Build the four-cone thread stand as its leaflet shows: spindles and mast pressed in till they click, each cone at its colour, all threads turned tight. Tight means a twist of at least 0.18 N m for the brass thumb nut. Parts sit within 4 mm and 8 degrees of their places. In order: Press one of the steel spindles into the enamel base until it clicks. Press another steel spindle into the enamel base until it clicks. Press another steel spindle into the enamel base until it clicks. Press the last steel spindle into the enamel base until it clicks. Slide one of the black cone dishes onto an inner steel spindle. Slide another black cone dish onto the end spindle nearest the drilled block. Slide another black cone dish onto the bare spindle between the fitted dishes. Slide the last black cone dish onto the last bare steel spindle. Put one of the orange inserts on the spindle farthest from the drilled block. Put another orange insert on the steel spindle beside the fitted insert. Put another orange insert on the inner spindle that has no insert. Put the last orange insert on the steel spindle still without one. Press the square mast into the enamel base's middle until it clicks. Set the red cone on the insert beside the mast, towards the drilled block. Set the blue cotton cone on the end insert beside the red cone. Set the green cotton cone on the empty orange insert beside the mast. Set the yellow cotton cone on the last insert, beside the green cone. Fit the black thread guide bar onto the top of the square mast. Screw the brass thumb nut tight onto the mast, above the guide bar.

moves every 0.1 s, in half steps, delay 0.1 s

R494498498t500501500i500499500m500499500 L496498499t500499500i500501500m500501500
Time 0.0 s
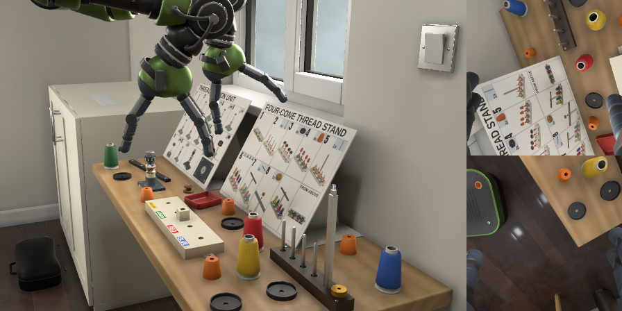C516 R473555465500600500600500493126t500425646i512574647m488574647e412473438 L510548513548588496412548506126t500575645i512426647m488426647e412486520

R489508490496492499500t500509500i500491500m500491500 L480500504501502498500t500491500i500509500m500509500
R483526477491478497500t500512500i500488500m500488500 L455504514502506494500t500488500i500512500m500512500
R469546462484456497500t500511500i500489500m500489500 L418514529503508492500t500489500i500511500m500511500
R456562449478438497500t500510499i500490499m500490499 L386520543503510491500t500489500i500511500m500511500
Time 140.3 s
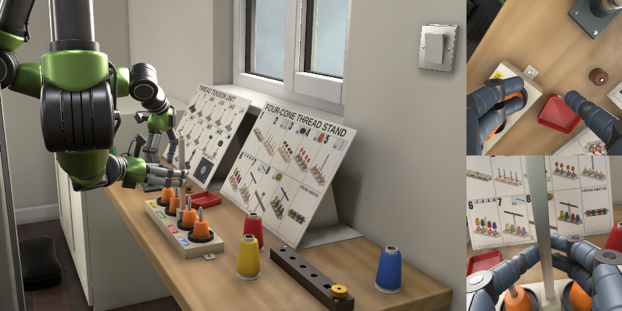C516 R470593544591524534535499406005t500489644i512512646m488512646e445537437 L454598590500600500550500586042t500530645i512471646m488471646e361531557

R500500500
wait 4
R500500500
hold
hold
hold
R500504500t500515493i500487495m500487495
R501514498499500502500t500503499i500498499m500498499
R501520496t500499500i500501500m500501500
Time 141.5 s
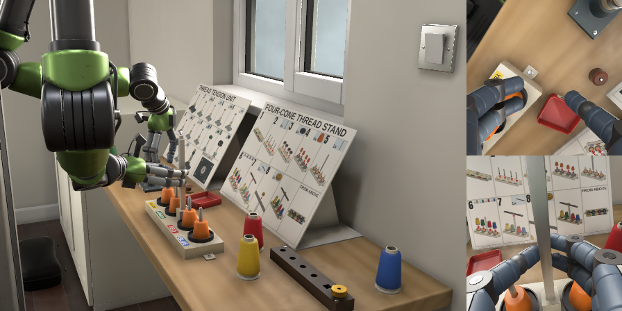C516 R470593544591524534535499406006t500489644i512512646m488512646e445536437 L454598590500600500550500586042t500530645i512471646m488471646e361531557

Rt500497500i500502500m500502500
Rt500497500i500503500m500503500
R500502500t500495500i500506500m500506500
Rt500493501
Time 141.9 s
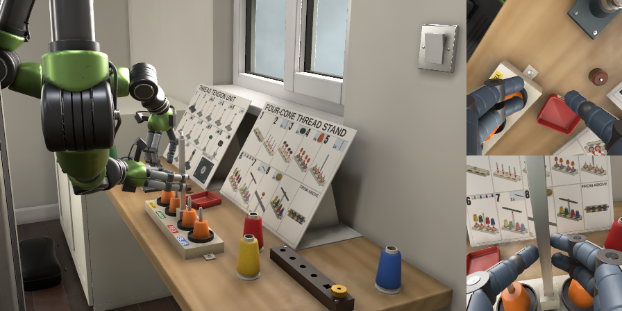C516 R470596543591525534535499406012t500486644i512514647m488515647e445537437 L454598590500600500550500586042t500530645i512471646m488471646e361531557

Rt500495501
hold
Rt500499500
Rt500499500
hold
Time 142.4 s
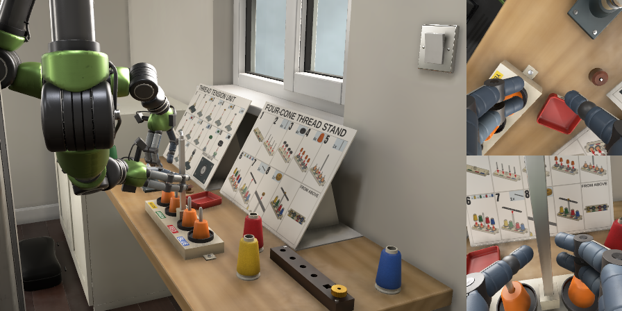C516 R470596543591525534535499406023t500479645i512520647m488520647e445537437 L454598590500600500550500586042t500530645i512471646m488471646e361531557

R500498500
R500496500
hold
R499496497
R498496499
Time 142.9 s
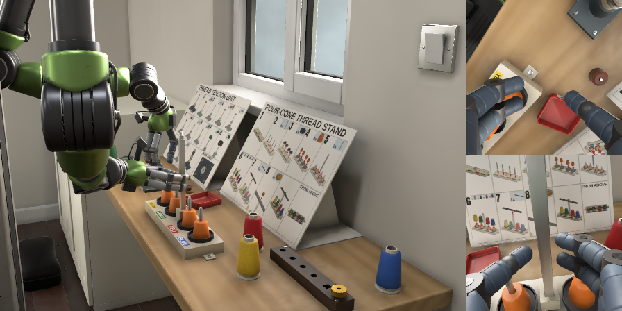C516 R470595544591525534535499406024t500479645i512520647m488520647e445537437 L454598590500600500550500586042t500530645i512471646m488471646e361531557

R498494499
R492494497
R476490490
R466488482501504504500t500493500i500507500m500507500
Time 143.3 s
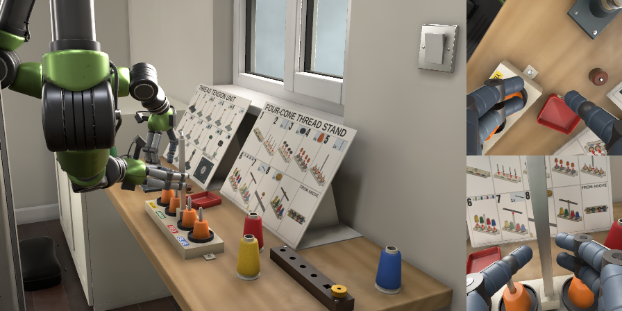C516 R470595543591525534535499406024t500479645i512520647m488520647e445536437 L454598590500600500550500586042t500530645i512471646m488471646e361531557

R469490472505516516500t500486500i500514500m500514500
R484494467510528527500i500513500
R498498457512536534500
R511498449514542539500
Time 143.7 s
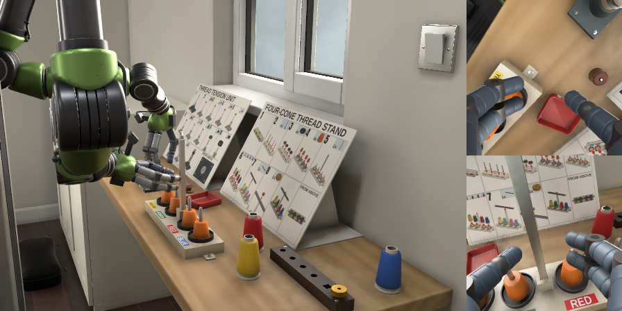C516 R465593538591534525524506403048t500467645i512532647m488532647e449536437 L454598590500600500550500586042t500530645i512471646m488471646e361531557

R523498440517546542500
R534498431520550545500
R547498425524556548500
R559498421527562552500
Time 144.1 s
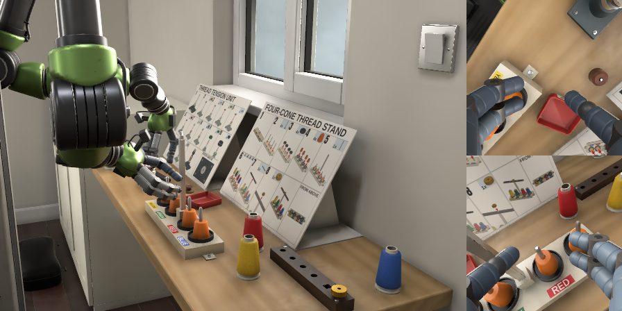C516 R469594526583556505493519402051t500465645i512534647m488534647e450535433 L454598590500600500550500586042t500530645i512471646m488471646e361531557

R568498424530568553500
R575498429533572552500
R581498437534574548500
R584498446536574544500
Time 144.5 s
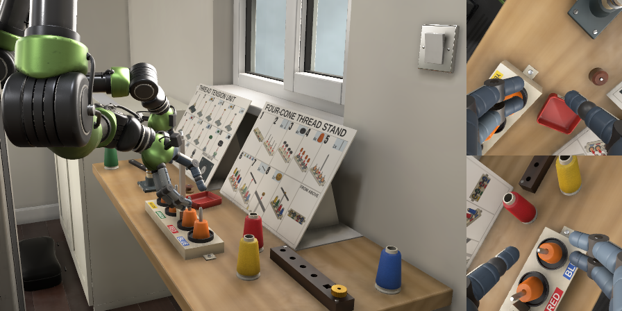C516 R481594512558581488446526420051t500465645i512534647m488534647e440532423 L454598590500600500550500586042t500530645i512471646m488471646e361531557

R587500456537576540500
R589500469540576537500
R588502484542578531500
R584504497543578528500
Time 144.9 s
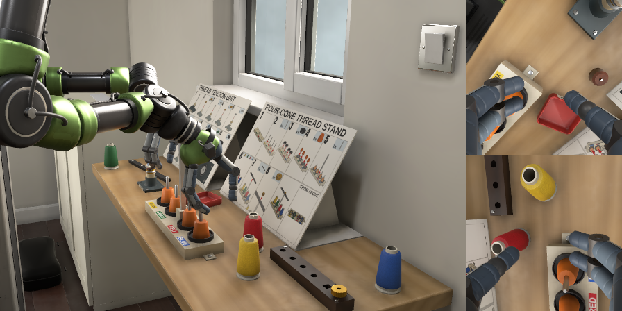C516 R496595505528595489410522462051t500465645i512534647m488534647e421533430 L454598590500600500550500586042t500530645i512471646m488471646e361531557

R575508511545580524500
R564510524546578520500
R552512535547576516500
R538516536544566513500
